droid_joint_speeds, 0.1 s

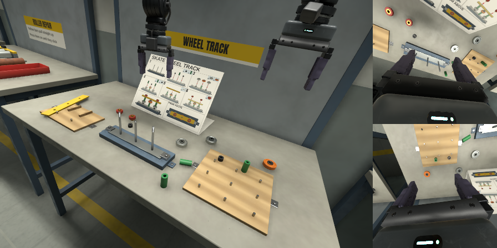R joints -40 118 16 117 -57 8 133, 387 -426 1176, 0 0 -100, 0 100 0, 94. L joints 96 4 -121 93 -56 5 10, 431 -14 1096, -1 -5 -100, 19 -98 5, 94. Torso joints 660. Base. Camera -109 -365 1255, 82 30 -49, 41 -90 14

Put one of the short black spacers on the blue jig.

[-0.02, 0.01, 0.01, -0.01, 0.01, 0.00, 0.00, 0.00, -0.10, 0.13, 0.03, 0.04, -0.02, -0.08, 1.35, 0.00, 0.003, 0.000, 0.000, 0.00]
